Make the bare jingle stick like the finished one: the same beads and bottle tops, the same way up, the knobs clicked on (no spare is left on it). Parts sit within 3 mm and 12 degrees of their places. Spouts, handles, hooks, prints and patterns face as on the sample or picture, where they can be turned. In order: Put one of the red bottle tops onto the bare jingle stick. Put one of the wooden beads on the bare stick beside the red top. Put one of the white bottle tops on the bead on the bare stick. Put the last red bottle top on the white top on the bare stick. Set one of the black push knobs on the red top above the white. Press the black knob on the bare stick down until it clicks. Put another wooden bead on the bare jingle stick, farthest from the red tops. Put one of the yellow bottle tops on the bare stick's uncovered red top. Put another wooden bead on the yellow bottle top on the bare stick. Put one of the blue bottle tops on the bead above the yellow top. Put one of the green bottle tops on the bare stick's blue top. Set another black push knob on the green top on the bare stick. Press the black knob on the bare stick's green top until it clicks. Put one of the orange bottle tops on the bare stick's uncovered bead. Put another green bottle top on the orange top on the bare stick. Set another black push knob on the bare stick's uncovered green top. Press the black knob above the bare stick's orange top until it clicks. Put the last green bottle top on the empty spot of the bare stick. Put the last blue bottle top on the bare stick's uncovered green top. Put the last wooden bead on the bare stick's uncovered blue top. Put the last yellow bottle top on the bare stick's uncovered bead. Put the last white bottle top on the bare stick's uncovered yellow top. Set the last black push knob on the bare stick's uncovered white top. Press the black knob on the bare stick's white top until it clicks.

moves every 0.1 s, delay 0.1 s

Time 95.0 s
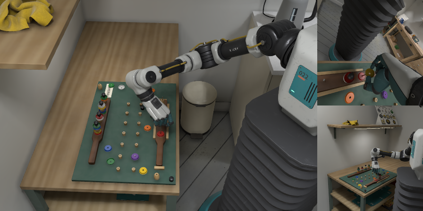C545 R503737459500600500580500439014t518526607i517566608m506544564r490542557l479541552e552685506

R501499500t498502499
hold
hold
hold
hold
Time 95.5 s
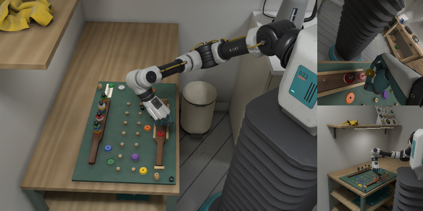C545 R504737460500600500580500439014t516526607i517566608m506544564r490542557l479541552e552685506

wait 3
R501499499
R501500498
hold
R501501498
R501501498
R501501498
R501500498
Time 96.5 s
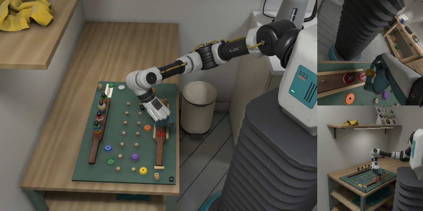C545 R504739459500600500580500439014t516526607i517566608m506544564r490542557l479541552e553686506

R500500498
R501501499
R501502499
R501505499
R500509499
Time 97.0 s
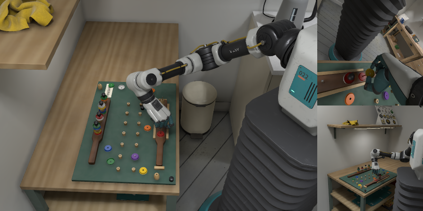C545 R504740459500600500579500439014t516526607i517566608m506544564r490542557l479541552e553687505

R500513499
R501517499
R501519499
R501518499
R501516499
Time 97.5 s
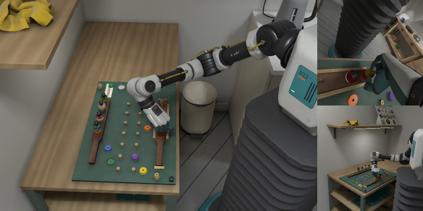C545 R504748459500600499579500439014t516526607i517566608m506545563r490542557l479541552e555692500

R501511500t500502499i501495498
R501505500m500500501
Rr500500501
Rt500502498m500500501
hold
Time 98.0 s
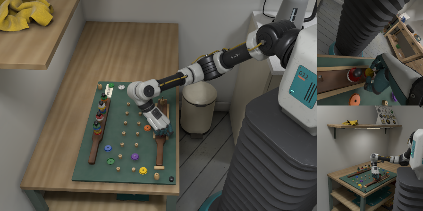C545 R504751459500600500580500439015t517526607i517566608m506545564r490542558l479541552e555694498

hold
Rt500501499i500498499
Rt500500501i500499500
Rt500498500i500502500
Rt499495500i499504500
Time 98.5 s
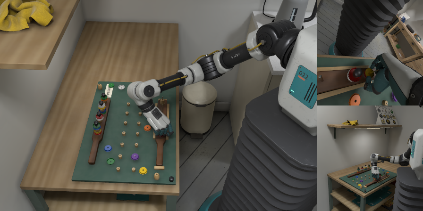C545 R504751459500600500580500439015t517525607i517566608m506545564r490542558l479541552e555694498

Rt499494501i499508500m500500502r500500502l500500502
Rt499496500m500501504r500498503
Rt500498499m500499509r500498504l500498505
R501499499m500499508r500498504
Rm500500506l500500503
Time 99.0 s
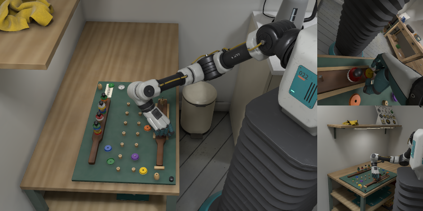C545 R504751459500600500580500439025t516519607i516574608m506544573r490540562l478539557e555694498

Rm500500506r500500502l501500502
R501495499t500501500m500500502r500500502
R501490498
R500487491501501500500m500500498r500501502l500500501
R498489478501503500500m500500498
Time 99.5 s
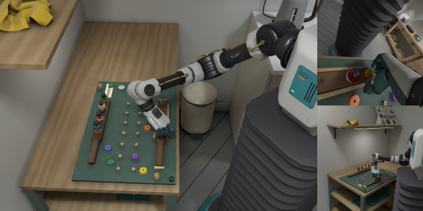C545 R504749458500600500579500439024t516520607i516574608m506544576r490540565l479539559e555693499

R497493462500506500500
R495496448500508500500
R495498442500510500500
R495500439500511500500
R495501439500511500500
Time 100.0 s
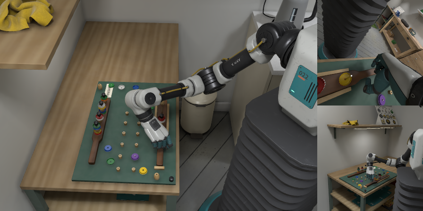C545 R502748435500600500571500429024t516520607i516574608m506544575r490540566l479539559e554702480

R495501439500511500500
R496501444500510501500
R497503451500508501500
R498504463500505501500
R498504474500503500500
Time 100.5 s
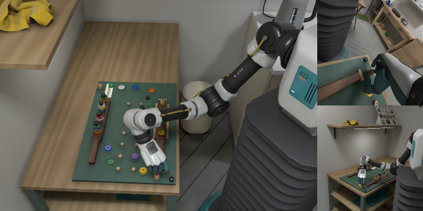C545 R499750411500600500560500420024t516520607i516574608m506544575r490540566l479539559e555706457

R499502486500502501500
hold
hold
R502499500500500500500
hold
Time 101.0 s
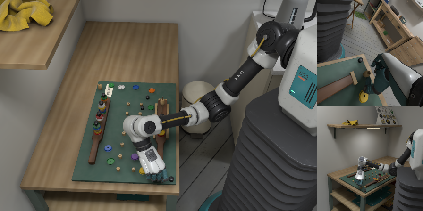C545 R499751407500600500558500419024t516520607i516574608m506544575r490540566l479539559e555706453

hold
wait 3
R501501500t501504500i501495500
R500505500
R500508500t500502500i500498499r500500499
R501509499t500506498i500495497m500500497r500500497l500500498
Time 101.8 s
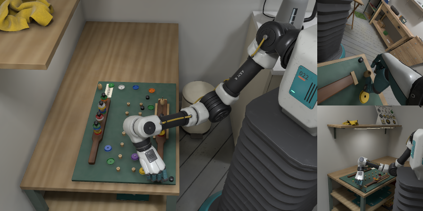C545 R499752407500600500558500419018t517523607i517570608m506544575r490540566l479539559e555706453

R501507499t500499499i500498499m500500499r500500499l501500500
R501505500t501502499i501495499m500500498r500500499l500500499
R501502500t500498501i500500501m500500501r500500501l500500501
Rt500500501i500502501r500500501
Ri499503501m500500502
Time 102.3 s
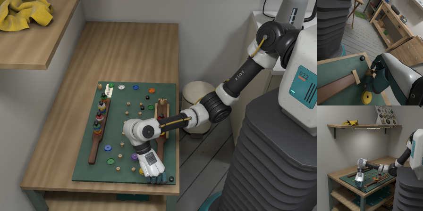C545 R499756407500600501558500419015t517525606i518566607m506544573r490540565l479539559e555706453

R501499500
hold
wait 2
Rt501505500i501495500
hold
Ri500495500
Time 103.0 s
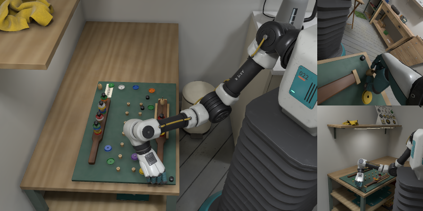C545 R499756407500600500558500419011t518528606i518565607m506544574r490540566l479539559e555706453

Rt500502500i500495500
hold
Rt499498500i500499500
Rt500501499i500498499m500500498r500500499l500500499
Rt501504498i501496498m500500497r500500497l501500497
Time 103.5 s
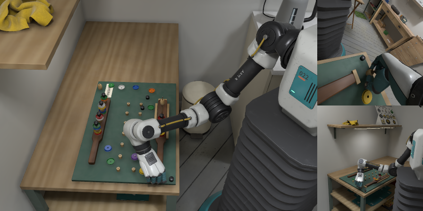C545 R499756407500600500558500419009t517529606i518562608m506544574r490540566l478539559e555706453

R502496500t501505497i501496497m500500497
R502492501t501506498i501494498m500500497r500500497l501501497
R502486509m500500497r500500497
R502480521500499500500m500500497l500500498
R504476536500498500500m500500497r500500497l500500498
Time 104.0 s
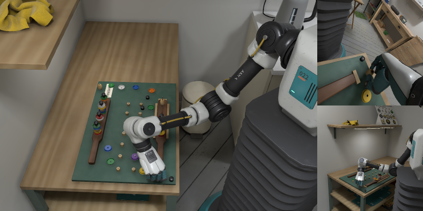C545 R499752410500600500558500419007t518531606i518562608m506544569r490540561l479540555e555706457

R505475548500497500500i501493497m500500497l500500498
R506475555500497500500m500500497r500501497l500501498
R506477557500496500500
R506477557500496500500m500500497l500501498
R506478556500496499500m500501498r499501499
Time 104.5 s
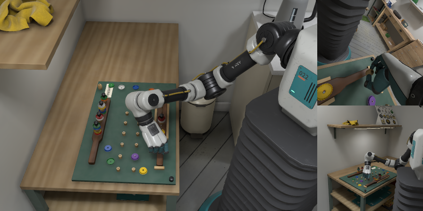C545 R501741435499600500563501422007t518531607i518561608m507544564r490541557l479541552e554699486

R505479553500497499500
R505482546
R504486536500499500500r500501499l500501500
R503490524500499500500
R502494514
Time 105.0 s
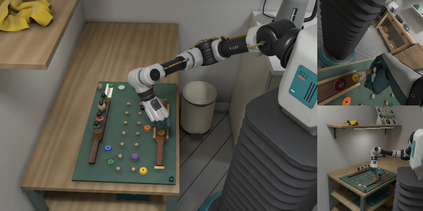C545 R503734456499600500565501424007t518531607i518561608m506545563r490542556l478542551e553680511

hold
R500498501
hold
hold
hold
hold
